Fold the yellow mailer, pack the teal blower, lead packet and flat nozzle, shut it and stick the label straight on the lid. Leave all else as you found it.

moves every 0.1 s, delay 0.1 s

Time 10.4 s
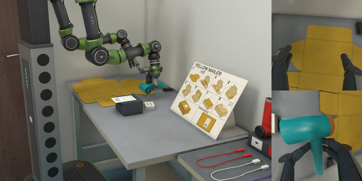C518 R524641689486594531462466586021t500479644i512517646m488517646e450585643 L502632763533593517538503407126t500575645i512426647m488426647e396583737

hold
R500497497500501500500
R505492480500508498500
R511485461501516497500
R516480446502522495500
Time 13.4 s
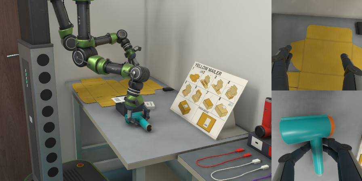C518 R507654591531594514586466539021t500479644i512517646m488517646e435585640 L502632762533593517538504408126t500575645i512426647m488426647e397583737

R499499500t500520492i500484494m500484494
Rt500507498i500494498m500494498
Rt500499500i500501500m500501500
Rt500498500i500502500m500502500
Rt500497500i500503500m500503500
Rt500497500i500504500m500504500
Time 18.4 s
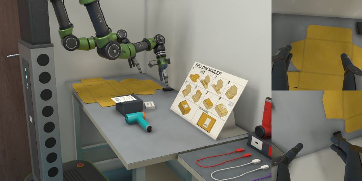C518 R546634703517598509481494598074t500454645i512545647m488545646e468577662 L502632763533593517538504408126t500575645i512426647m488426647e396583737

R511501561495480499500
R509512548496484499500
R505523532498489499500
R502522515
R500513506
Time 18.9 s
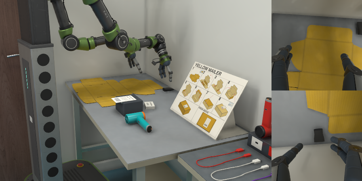C518 R550639724516599507458500591074t500454645i512545647m488545646e475569675 L502632763533593517538503408126t500575645i512426647m488426647e396583737

hold
R499500499
hold
hold
hold
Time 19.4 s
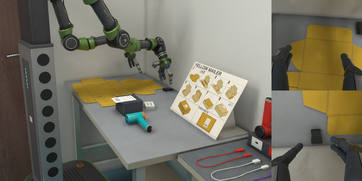C518 R551641725516598508457500590074t500454645i512545647m488545646e475569676 L502632763533593517538503408126t500575645i512426647m488426647e396583737

R499510499t500505500i500495500m500495500
R499520499
R499529499500501501500t500505500i500495500m500495500
R500530500t500505500i500495500m500495500
R500525500t500505500i500495500m500495500
R499519500t500505500i500495500m500495500
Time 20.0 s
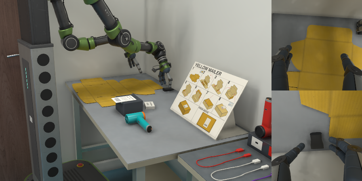C518 R551651725515599507458500591061t500460645i512538647m488539646e479565679 L502632763534593517538503408126t500575645i512426647m488426647e396583737

R499510499t500505500i500495500m500495500
R498504499t500505500i500495500m500495500
R499500499t500505500i500495500m500495500
Rt500505500i500495500m500495500
Rt500505500i500495500m500495500
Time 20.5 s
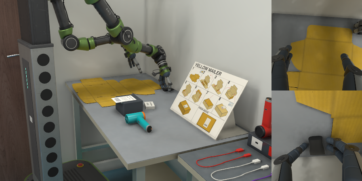C518 R551655725515599507458500591047t500468645i512532647m488532646e480564680 L502632763534593517538503408126t500575645i512426647m488426647e396583737

Rt500505500i500495500m500495500
Rt500505500i500495500m500495500
Rt500501500i500495500m500500501
Rt500499500i500495500
Rt500503499i500498499m500497499
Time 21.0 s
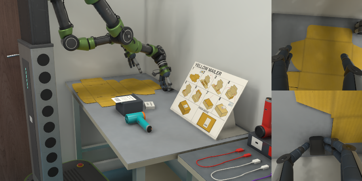C518 R551655725515599507458500591038t500472646i512526647m488528647e480564680 L502632763533593517538503408126t500575645i512426647m488426647e396583737

Rt500508498i500496499m500494498
Rt500513497i500494498m500491498
Ri500492498
R499497499m500491498
R499487499
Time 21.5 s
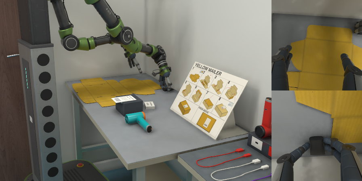C518 R551655725515599507458500591036t500474645i512526647m488528647e480564680 L502632763533593517538503408126t500575645i512426647m488426647e396583737

R499475499
R499466500
R498465499
R499474499
hold
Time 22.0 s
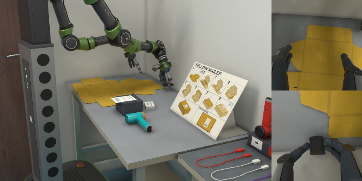C518 R551644725515599507458500591036t500474645i512526647m488527647e476568676 L502632763534593517538503407126t500575645i512426647m488426647e396583737

hold
hold
hold
hold
B497501499
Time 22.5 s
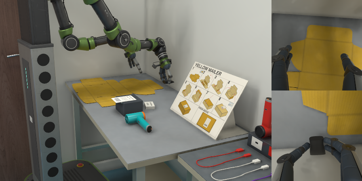C518 R551642725515599507458500591036t500474645i512526647m488527647e476568676 L502632763533593517538503408126t500575645i512426647m488426647e396583737

B488502496
R498499499 B475504492
B462507489
B452509486
B443511483
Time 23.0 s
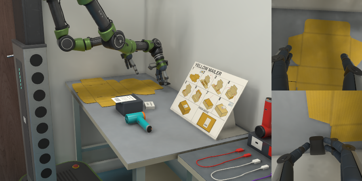C518 R539643715515599507461500592036t500474645i512526647m488527647e462569667 L492632754534593516535504406126t500575645i512426647m488426647e384583731

B438512480
B435513479
B435512479
B438511481
B444510483
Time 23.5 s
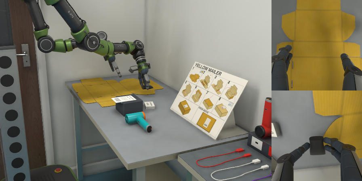C518 R510642691516599506468500595036t500474645i512526647m488527647e431568650 L465632734535593514528503404126t500575645i512426647m488426647e358583719

B452509485
B461507488
B473505491
B487503496
hold
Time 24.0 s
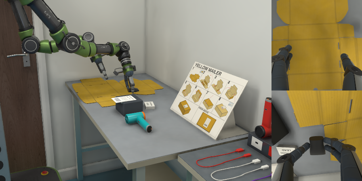C518 R493642680516598505471500596036t500474645i512526647m488527647e414568642 L450631724536592512524503403126t500575645i512426647m488426647e343583713

hold
hold
hold
hold
hold
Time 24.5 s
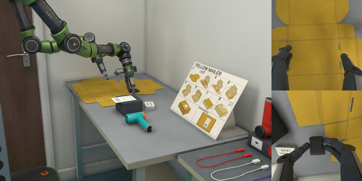C518 R495642680516599505471500596036t500474645i512526647m488527647e414569642 L452632724536593512525503403126t500575645i512426647m488426647e343583713

hold
hold
hold
hold
hold
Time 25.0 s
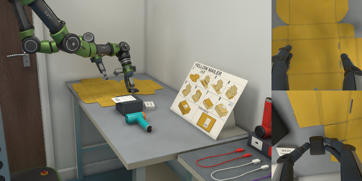C518 R494643680516599505471500596036t500474645i512526647m488527647e414568642 L451632724535593512524503403126t500575645i512426647m488426647e343583713

hold
R488487484500502500500
R477476469500504500500
R468467457500506500500
R465464454500507500500
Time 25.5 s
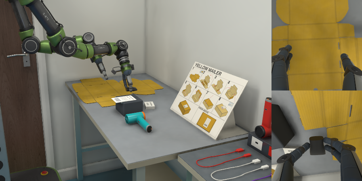C518 R489636673516599505475500597036t500474645i512526647m488527647e406575635 L451632724536593512524503403126t500575645i512426647m488426647e343583713

R465464452500507500500
R466466451500507500500
R467470449499508500500
R469475446499508500500
R472484442499508500500
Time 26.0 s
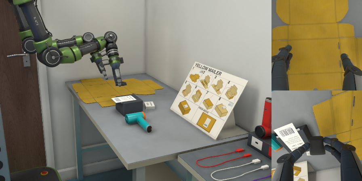C518 R475623652517598503485500599036t500474645i512526647m488527647e391582621 L451632724536593512524503403126t500575645i512426647m488426647e343583713

R476493439500508500500
R481504438500508500500
R487513438500509500500
R492523439499508500500
R496529441499508500500
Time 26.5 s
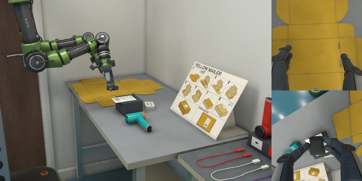C518 R467625626517598501497499600036t500474645i512526647m488527647e378585611 L451632724536593512524503403126t500575645i512426647m488426647e343583713

R498533443499507500500
R499535444499507500500i500491497
R499536446499506500500
R499537449499506499500
R499539462499505499500
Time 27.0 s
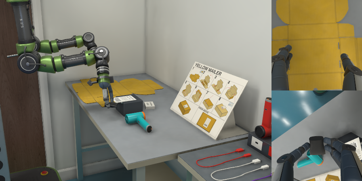C518 R467640602517599499507500600036t500474645i512525646m488527647e373585609 L451632724536593512524503403126t500575645i512426647m488426647e343583713

R500540476
R500536489
R500528496
R499516499500500500500
R499507500
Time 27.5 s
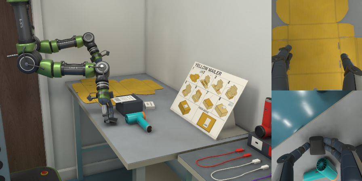C518 R468654595517598498510500600036t500474645i512525646m488527647e374585609 L451632724536593512524503403126t500575645i512426647m488426647e343583713

hold
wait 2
Rt500505499i500496499m500495499
Rt500501500i500499500m500499500
Rt500499500i500501500m500502500
Rt500497500i500503500m500503500
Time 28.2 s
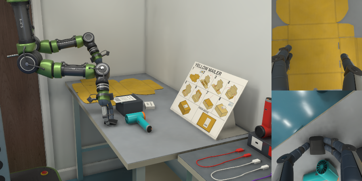C518 R468655595517599498510500600038t500472646i512526646m488528647e375585609 L451632724536593512524503403126t500575645i512426647m488426647e343583713

Rt500496500i500504500m500504500
Rt500494500i500505500m500505500
Rm500503500
Ri500503500
Rt500499500
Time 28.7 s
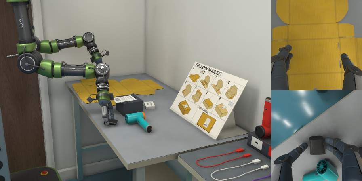C518 R468655595517599498510500600050t500466646i512532646m488533647e374585609 L451632724536593512524503403126t500575645i512426647m488426647e343583713

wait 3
R499495500
R499486500
R499474500
R499462500
R499453500
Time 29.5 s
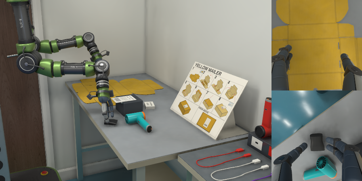C518 R467648595517598498510500600050t500466646i512532646m488533647e373585609 L451632724536593512524503403126t500575645i512426647m488426647e343583713

R499448500
R499456500
R499473500
hold
hold
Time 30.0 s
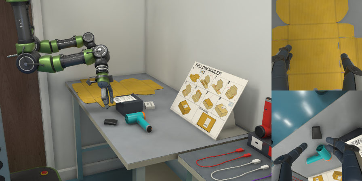C518 R467632595517598498510500600050t500466646i512532646m488533647e374585609 L451632724536593512524503403126t500575645i512426647m488426647e343583713

R499499500
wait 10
Rt500498501i500503501m500502501
Rt500488503i500512503m500512502
Rt500475503i500522503m500522502
Rt500467500i500533500m500533500
Rt500471497i500530497m500530497
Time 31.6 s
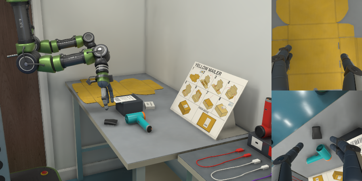C518 R467632595517599498510500600095t500443649i512554650m488555650e374585609 L451632724536593512524503403126t500575645i512426647m488426647e343583713

hold
Ri500509498
hold
Rm500501500
R495497511503502498500t500508500i500491500m500491500 L501509496500498502500t500492500i500509500m500509500
R489492529508506494500t500511500i500488500m500487500 L505525488500494505500t500488500i500512500m500512500
